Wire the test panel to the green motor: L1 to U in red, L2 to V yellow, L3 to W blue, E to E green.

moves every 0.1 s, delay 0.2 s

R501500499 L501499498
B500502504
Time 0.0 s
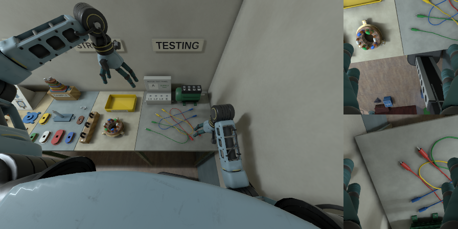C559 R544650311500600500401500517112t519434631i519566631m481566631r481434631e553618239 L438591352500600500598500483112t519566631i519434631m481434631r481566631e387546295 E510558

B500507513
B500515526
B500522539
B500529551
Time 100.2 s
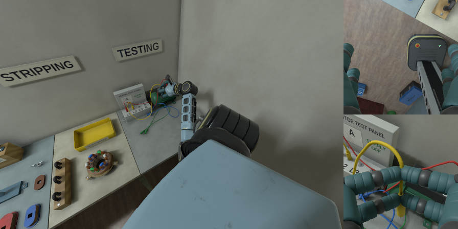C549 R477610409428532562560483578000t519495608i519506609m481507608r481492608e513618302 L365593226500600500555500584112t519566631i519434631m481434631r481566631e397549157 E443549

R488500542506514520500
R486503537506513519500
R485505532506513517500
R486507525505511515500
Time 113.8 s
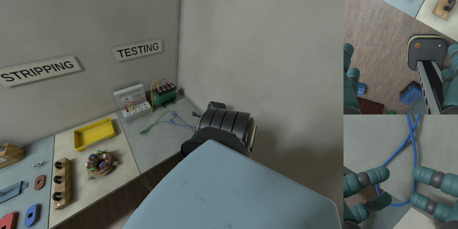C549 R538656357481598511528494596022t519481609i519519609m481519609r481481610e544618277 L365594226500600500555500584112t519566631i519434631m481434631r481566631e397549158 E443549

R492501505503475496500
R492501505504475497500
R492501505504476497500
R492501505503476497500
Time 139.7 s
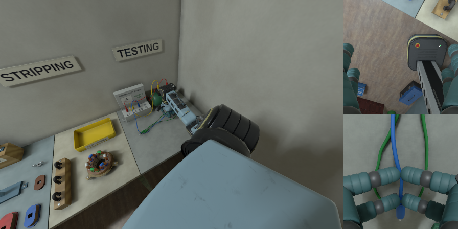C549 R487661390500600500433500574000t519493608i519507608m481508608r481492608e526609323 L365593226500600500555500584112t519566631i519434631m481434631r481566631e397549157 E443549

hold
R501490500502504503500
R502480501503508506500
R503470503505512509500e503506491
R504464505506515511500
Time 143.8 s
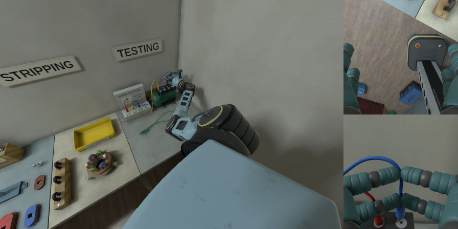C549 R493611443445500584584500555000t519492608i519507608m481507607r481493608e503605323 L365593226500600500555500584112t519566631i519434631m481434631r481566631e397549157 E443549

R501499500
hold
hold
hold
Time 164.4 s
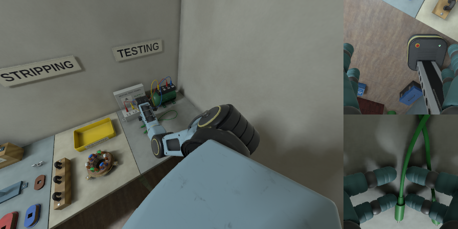C549 R453668373500600500565500424005t519490609i519511609m481511608r481489608e489608305 L365593226500600500555500584112t519566631i519434631m481434631r481566631e397549158 E443549

Rt500505500i500495500
Rt500503500i500497500
Rt500503497i500495496m500494496r500506496
Rt500506494i500489492m500489492r500512492
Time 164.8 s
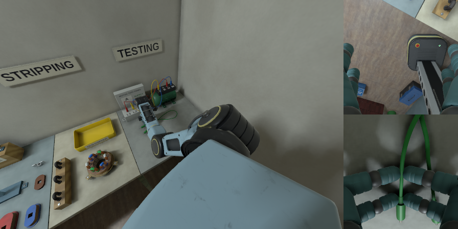C549 R453668373500600500565500424001t519493610i519510609m481511609r481489609e489608306 L365593226500600500555500584112t519566631i519434631m481434631r481566631e397549158 E443549

R501504499t500509492i500486488m500486489r500515489
hold
Ri500487490r500512491
Rt500508494
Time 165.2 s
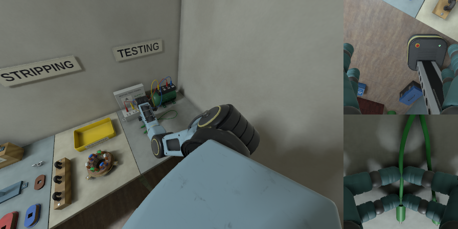C549 R453668373500600500565500424000t519493608i519509608m481509608r481492607e489608305 L365593226500600500555500584112t519566631i519434631m481434631r481566631e397549157 E443549

hold
R501501499
R501497499
R501490499
R501481499
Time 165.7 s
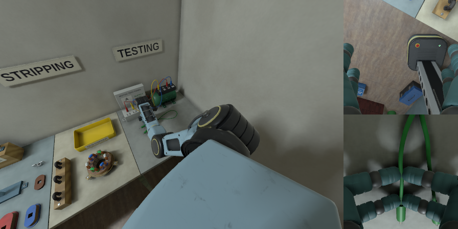C549 R453668372500600500565500424000t519493608i519509608m481508608r481492607e489608305 L365593226500600500555500584112t519566631i519434631m481434631r481566631e397549157 E443549

R501476499t500506496i500490494m500491494r500508494
R501480499t500504498i500494497m500496498r500504498
hold
hold
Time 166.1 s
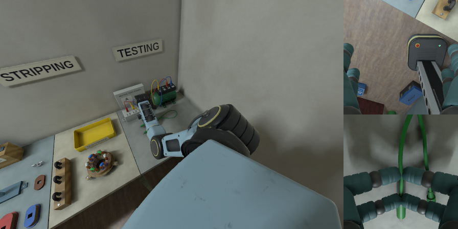C549 R454662372500600500565500424000t519493608i519509608m481508607r481493607e488608304 L365593226500600500555500584112t519566631i519434631m481434631r481566631e397549157 E443549

hold
R501499500m500495497
hold
Ri500493496
hold
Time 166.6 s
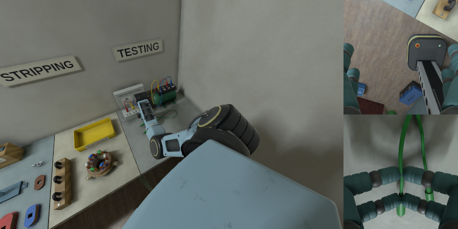C549 R453661372500600500565500424000t519493609i519509609m481508608r481493608e488608304 L365593226500600500555500584112t519566631i519434631m481434631r481566631e397549157 E443549

R501495501501499501500
R500486504504498503500
R500476507507496504500
R500467510510493506500
R500462512513491506500
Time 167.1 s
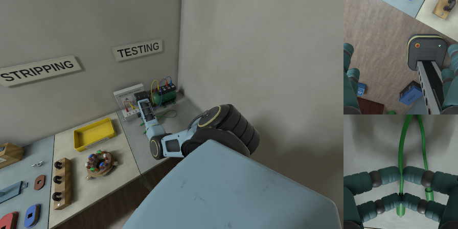C549 R453658373498600503566504425000t519493609i519509609m481508608r481493608e488608303 L365593226500600500555500584112t519566631i519434631m481434631r481566631e397549157 E443549

R500459514516488507500i500493495m500494496r500505496
R500460515518487507500t500506496i500491494m500493495r500507495
R500464516519485506500t500507495i500490493m500492494r500508494
R500469515520485505500i500489492m500491493r500509493e514509495
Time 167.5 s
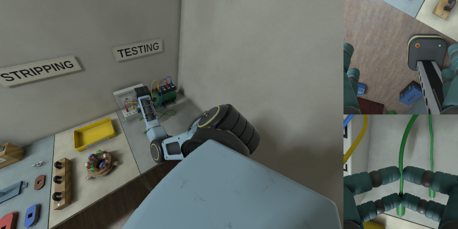C549 R453645378489598518574520435000t519493609i519509609m481508608r481493608e489610300 L365593226500600500555500584112t519566631i519434631m481434631r481566631e397549157 E443549

R500474515520485504500t500508494i500487491m500489492r500510492
R500478514520485503500t500509493i500486489m500488490r500512490
R500482514521486502500
R501485513521486502500
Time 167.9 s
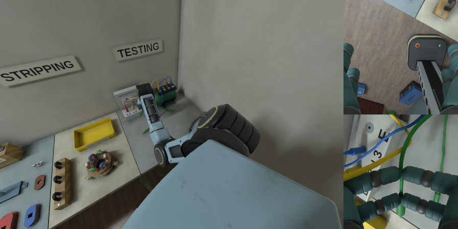C549 R452636383480591537581536455000t519493609i519509609m481507608r481493608e494613299 L365593226500600500555500584112t519566631i519434631m481434631r481566631e397549157 E443549

R500486513522486501500
R500488513522486500500
R499491513522487499500t500507495i500490493m500492494r500508494
R499493512522487499500t500506496i500491494m500493495r500507495
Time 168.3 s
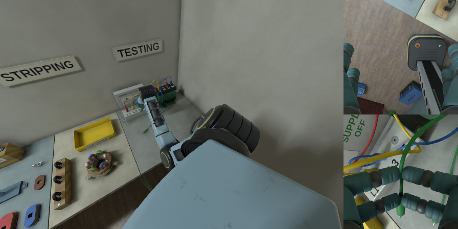C549 R452631388472580553586545477000t519493609i519509609m481507608r481493608e500616296 L365594226500600500555500584112t519566631i519434631m481434631r481566631e397549157 E443549

R499495512522488498500t500505497i500493495m500494496r500505496
R499495512523488498500t500506496i500491494m500493495r500507495
R498497513523489497500t500505496i500492495m500494496r500506496e527506499
R498498513523489497500t500506496i500491494m500493495r500507495
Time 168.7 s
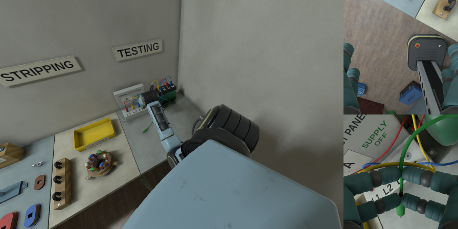C549 R451629393466566567589545501000t519493609i519509609m481508608r481493608e507619294 L365593226500600500555500584112t519566631i519434631m481434631r481566631e397549157 E443549

R497499513523489496500t500507495i500490493m500492494r500508494
R497500513524490496500t500508494i500489491m500490493r500509493
R496501512524491496500i500487490m500489491r500511491
R496502512524491496500t500509492i500486489m500488490r500512490
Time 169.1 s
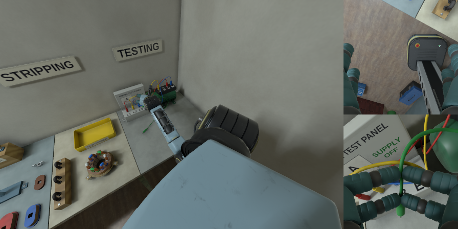C549 R449628397460549577590538522000t519493609i519509609m481507608r481493608e515620295 L365594226500600500555500584112t519566631i519434631m481434631r481566631e397549157 E443549

R496503513524492496500
R496504513524493495500t500509493
R495505514525494495500
R495505514524495495500t500508494i500488491m500490492r500510492
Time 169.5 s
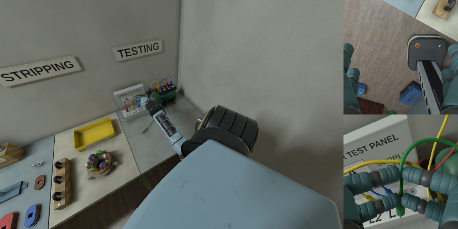C549 R447629403454527585588524540000t519493609i519509609m481507608r481493608e519620295 L365594226500600500555500584112t519566631i519434631m481434631r481566631e397549157 E443549

R494506513524495495500t500505496i500492494m500494495r500507495
R494505511522496495500t500505497i500493495m500495496r500505496
R494505509519497496500i500493496m500495497
R496504506514498497500
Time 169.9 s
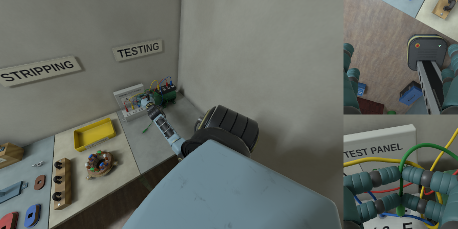C549 R445630407451508587587507549000t519493609i519509609m481507608r481492608e515620295 L365594226500600500555500584112t519566631i519434631m481434631r481566631e397549157 E443549

Rt500505497
hold
hold
Ri500493495
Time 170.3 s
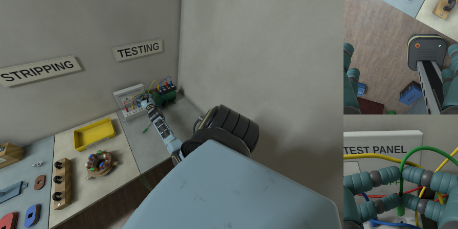C549 R444631408450501586586500550000t519493609i519509609m481508608r481493608e510619295 L365594226500600500555500584112t519566631i519434631m481434631r481566631e397549157 E443549

hold
hold
hold
hold
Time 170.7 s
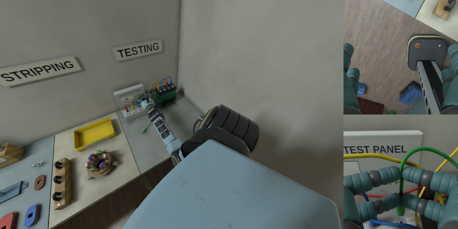C549 R444631408450500587587500550000t519493609i519509609m481508608r481493608e509619295 L365594226500600500555500584112t519566631i519434631m481434631r481566631e397549157 E443549

R501499500
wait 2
R500502501497500497500
R499506502493500494500
R499508503493500494500
R500508503
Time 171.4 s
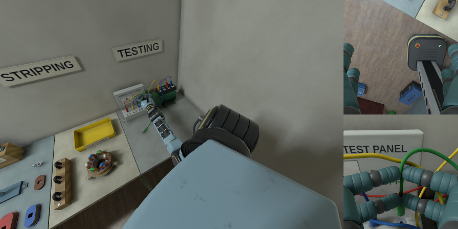C549 R444632409450506586587499550000t519493609i519509609m481508608r481493608e511619296 L365594226500600500555500584112t519566631i519434631m481434631r481566631e397549157 E443549

R500507502
R500505502
R500504501
R500504500
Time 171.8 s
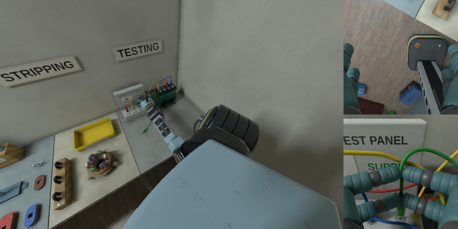C549 R443634410450509586587499550000t519493609i519509609m481508608r481493608e511619298 L365594226500600500555500584112t519566631i519434631m481434631r481566631e397549157 E443549

R501504500
R502503499
hold
Rt500505496i500492495m500494496r500506496
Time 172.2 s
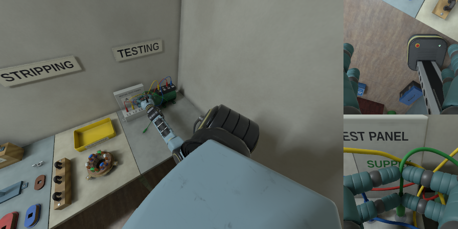C549 R443636410450509586586499550000t519493609i519509609m481508608r481493608e511619298 L365594226500600500555500584112t519566631i519434631m481434631r481566631e397549157 E443549

Rt500506496i500491494m500493495r500507495
Rt500507495i500490493m500491494r500509494
Rt500508494i500488491m500490493r500510493
Rt500509493i500487490m500489491r500511491
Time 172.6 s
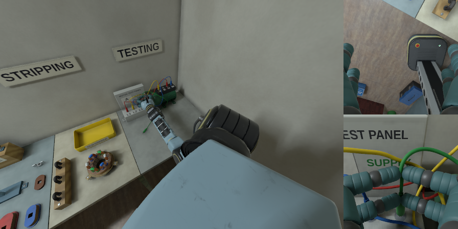C549 R444636410450509586587499550000t519493609i519509609m481507608r481492608e511619298 L365594226500600500555500584112t519566631i519434631m481434631r481566631e397549157 E443549

Rt500510492i500486488m500488490r500512489
Rt500509493i500487490m500489491r500511491
R501502500t500506496i500491494m500493495r500507495
R501505500t500505497i500493496m500495497r500506496
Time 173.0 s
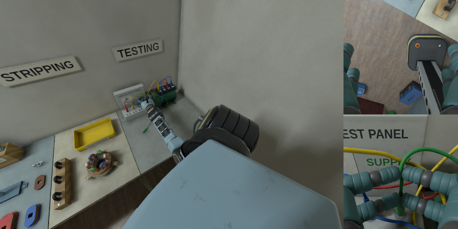C549 R444636410450509586587499550000t519493609i519509609m481507608r481492609e511619298 L365594226500600500555500584112t519566631i519434631m481434631r481566631e397549157 E443549

R501509501
R501513501t500506496i500491494m500493496r500507495
R501515501t500507494i500490492m500492494r500508493
R501515502t500508494i500489491m500491493r500510492
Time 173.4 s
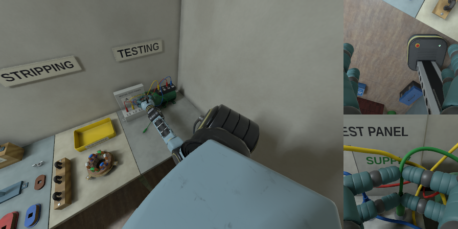C549 R443637410450508586586499550000t519493610i519509609m481507608r481492609e509619299 L365594226500600500555500584112t519566631i519434631m481434631r481566631e397549158 E443549

R500512503t500509493i500487490m500490492r500511491
R500512504t500509493i500486489m500488491r500512490
Rt500510492m500488490
hold
